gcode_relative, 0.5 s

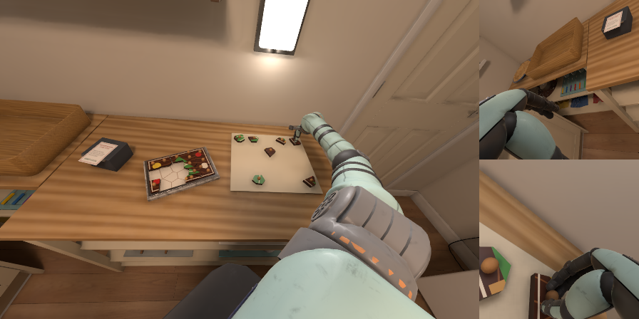R 386 -779 34, 0 1 -100, 54 -84 -1, 11, tips 13 28 105, 20 51 105, 5 52 106. L 375 417 302, 0 0 -100, -100 0 0, 81, tips 13 10 103, 18 -89 104, 3 -90 105. Base. Head -42 42. Camera 123 -56 577, 46 -50 -73, -67 -74 9

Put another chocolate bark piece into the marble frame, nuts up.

T1 G91 G1 X0.9 Y1.7 Z22.0 A0.0 B0.0 C0.0 S0.0
T1 M100 (thumb) 0.9 6.3 -2.0
T1 M100 (index) -0.7 -2.6 -1.7
T1 M100 (middle) 0.1 -3.7 -2.0
T2 G91 G1 X0.1 Y-0.8 Z0.3
